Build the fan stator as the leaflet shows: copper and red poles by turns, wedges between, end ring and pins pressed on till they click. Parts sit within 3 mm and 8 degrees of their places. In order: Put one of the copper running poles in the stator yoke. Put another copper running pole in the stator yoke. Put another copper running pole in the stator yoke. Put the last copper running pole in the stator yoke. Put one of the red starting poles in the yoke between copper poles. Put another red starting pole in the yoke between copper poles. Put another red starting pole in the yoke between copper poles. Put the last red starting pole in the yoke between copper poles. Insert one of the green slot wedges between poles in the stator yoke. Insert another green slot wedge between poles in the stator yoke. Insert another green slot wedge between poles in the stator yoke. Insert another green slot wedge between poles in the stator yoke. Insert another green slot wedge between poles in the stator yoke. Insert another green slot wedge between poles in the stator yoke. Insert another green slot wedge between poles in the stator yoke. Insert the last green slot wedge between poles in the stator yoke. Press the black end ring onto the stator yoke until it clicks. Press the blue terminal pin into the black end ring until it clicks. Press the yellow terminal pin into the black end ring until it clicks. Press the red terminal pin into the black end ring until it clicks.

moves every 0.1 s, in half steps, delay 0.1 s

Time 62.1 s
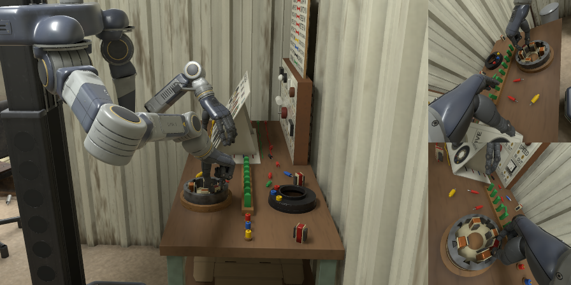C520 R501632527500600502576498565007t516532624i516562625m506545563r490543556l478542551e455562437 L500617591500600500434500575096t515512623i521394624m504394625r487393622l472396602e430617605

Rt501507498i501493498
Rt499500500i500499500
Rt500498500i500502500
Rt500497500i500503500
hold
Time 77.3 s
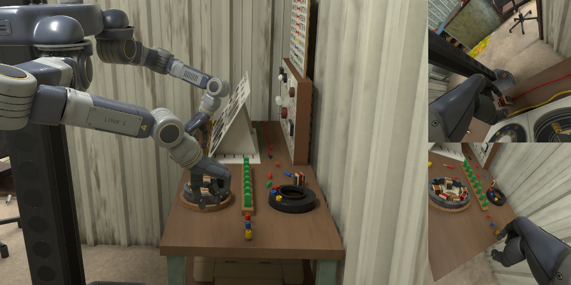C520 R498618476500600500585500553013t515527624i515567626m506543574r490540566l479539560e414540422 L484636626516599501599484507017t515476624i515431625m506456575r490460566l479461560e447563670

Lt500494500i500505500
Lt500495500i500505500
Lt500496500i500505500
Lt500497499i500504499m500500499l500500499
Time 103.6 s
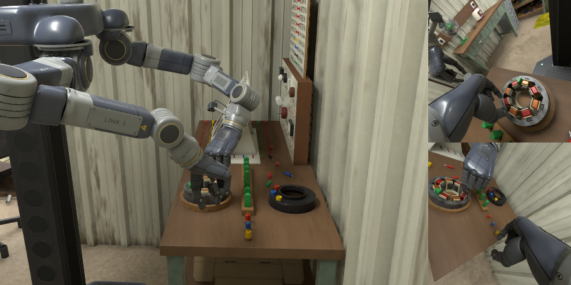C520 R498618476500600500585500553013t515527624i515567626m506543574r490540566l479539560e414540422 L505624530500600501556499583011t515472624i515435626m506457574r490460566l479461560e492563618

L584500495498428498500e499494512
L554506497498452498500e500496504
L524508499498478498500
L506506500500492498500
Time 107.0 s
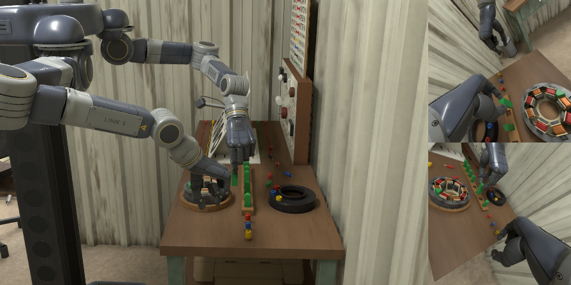C520 R497618476500600500585500553013t515527624i515567626m506543574r490540566l479539560e414540422 L509615526501600500484500599003t515467624i516441626m506456566r490459558l479460553e492548627

L435510492500472502500e505482490
L466518496498484502500m500499498r500499499l500499499e503500490
L486514499
hold
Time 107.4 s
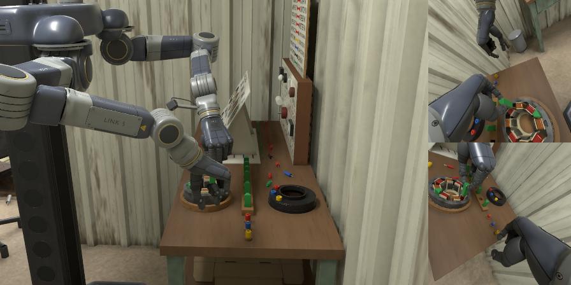C520 R497618475500600500585500553013t515527624i515567626m506543574r490540566l479539560e414540422 L498617525500600500468500595003t515467624i516441626m507456564r490459557l478459551e492546626

L498500502r499498499
hold
hold
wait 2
L498504502498498498500
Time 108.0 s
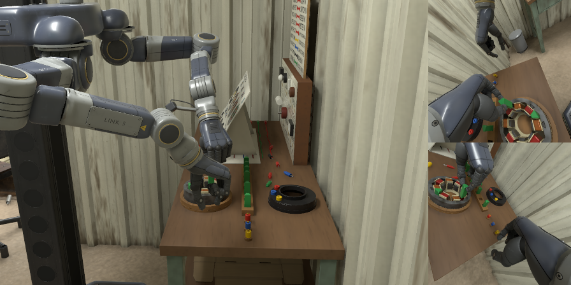C520 R498618476500600500585500553013t515527624i515567626m506543574r490540566l479539560e414540422 L498618525499600500467500594004t515467624i516441626m507455563r490457556l478458551e492547626

L498508504496498498500
L498510504
L498510504
L498508504
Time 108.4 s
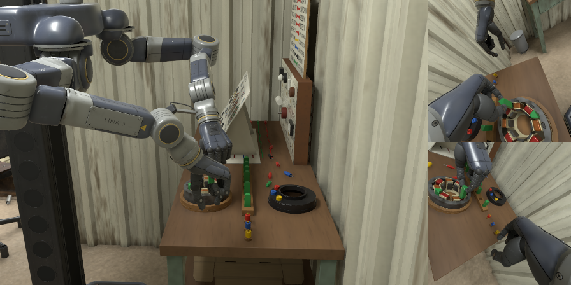C520 R497618476500600500585500553013t515527624i515567626m506543574r490540566l479539560e414540422 L498620525500600498466502594004t515467624i516441626m507455563r490457556l478458551e492549627

L496508506
L496510504
L498512502
L498508502
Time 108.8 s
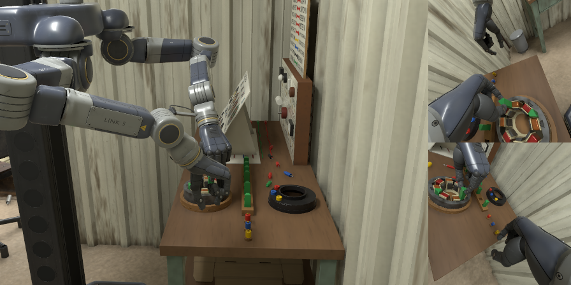C520 R497618476500600500585500553013t515527624i515567626m506543574r490540566l479539560e414540422 L498623525500600498466502594004t515467624i516441626m507455563r490457556l478458551e491551627

hold
hold
L498500502
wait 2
L498510502
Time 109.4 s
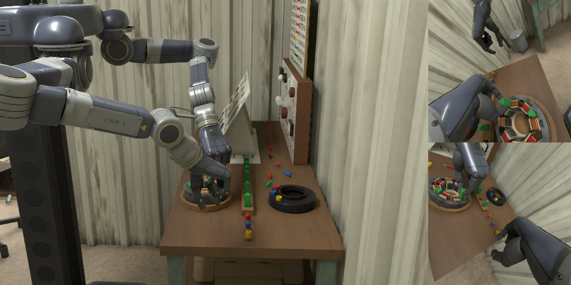C520 R498618476500600500585500553013t515527624i515567626m506543574r490540566l479539560e414540422 L498623526500600498466502594004t515467624i516441626m507455563r490457556l478458551e491551627

L498522502
L498528500
L500526500
L500520500
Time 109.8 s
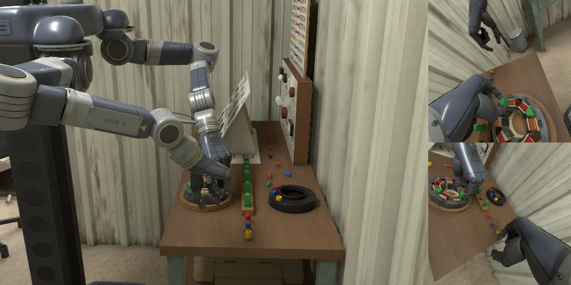C520 R498618476500600500585500553013t515527624i515567626m506543574r490540566l479539560e414540422 L498628525500600498466502594004t515467624i516441626m507455563r490457556l478458551e491554627

L498512502
L498506502
hold
hold
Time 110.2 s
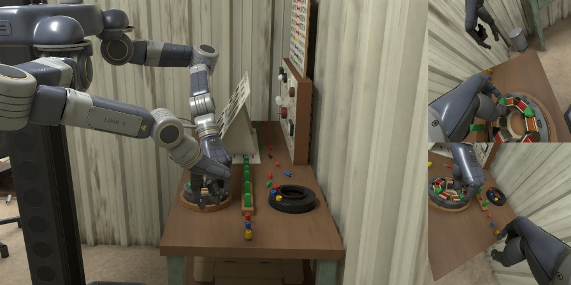C520 R498618476500600500585500553013t515527624i515567626m506543574r490540566l479539560e414540422 L498631525500600498466502594004t515467624i516441626m507455563r490457556l478458551e491557626

hold
Lt501496499i501504499
Lt499500500i500501500
Lt500502500i500499500
Lt500503500i500497500
Lt500504500i499496500
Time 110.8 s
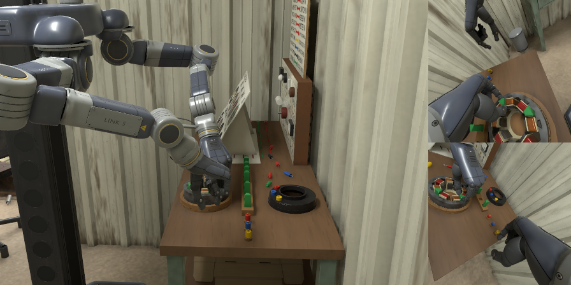C520 R498618476500600500585500553013t515527624i515567626m506543574r490540566l479539560e414540422 L498631525500600498466502594007t515469624i516440626m507455563r490457556l478458551e491557626

hold
Lt500501500i499496500m500499503r500501502l500500502
Li500498499m500500505r500502506l500501504
Lm500503506r500502504l501503504
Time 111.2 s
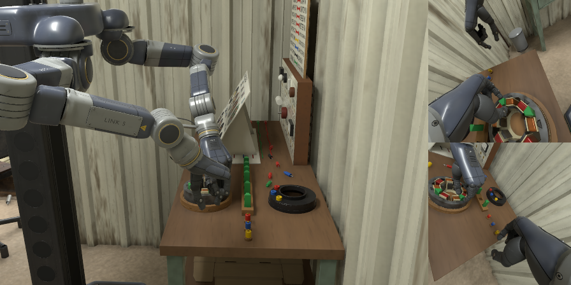C520 R498618476500600500585500553013t515527624i515567626m506543574r490540566l479539560e414540422 L498631525500600498466502594011t515472624i515435626m507455564r490458557l478458552e491557626

Lm500502506r500501507l501502505
Lm500499504r500501505l500500503
Lm499499504r500501505l500499503
L498492502r500500502l500500502e502488502
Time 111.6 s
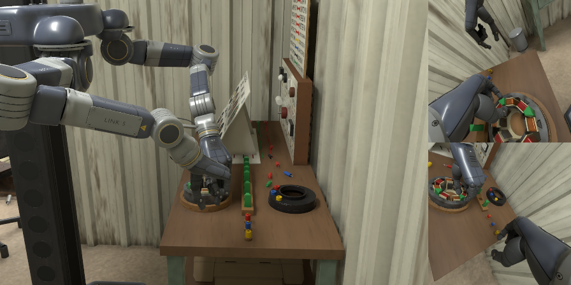C520 R498618476500600500585500553013t515527624i515567626m506543574r490540566l479539560e414540422 L498631525500600498466502594011t515471624i515435625m507456571r490460564l478460557e491557626

L498480502l501501502e504480498
L508470498500506500500m500500501
L528468492500514500500m500500501
L549476487500522500500
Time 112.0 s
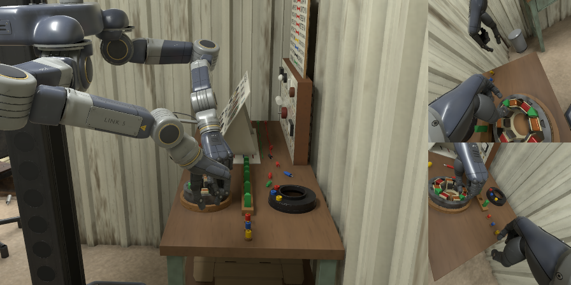C520 R497618476500600500585500553013t515527624i515567626m506543574r490540566l479539560e414540422 L501626524500600498471502596011t515471624i515435625m506456574r490460566l479461560e492550625

L565488482502528500500
L575494480502532498500
L575496480500534500500e500566462
L567500482500534500500
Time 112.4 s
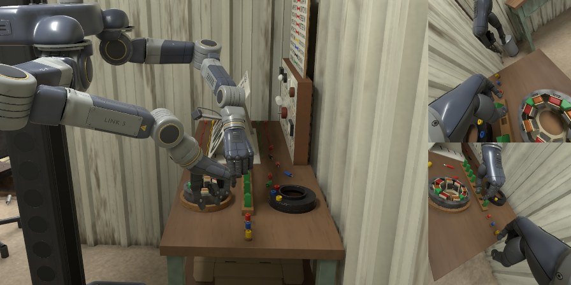C520 R498618475500600500585500553013t515527624i515567626m506543574r490540566l479539560e414540422 L515624521500600500490500600011t515471624i515435625m506456574r490460566l479461560e493552620

L543506489500524500500
L520510495500512498500
hold
hold
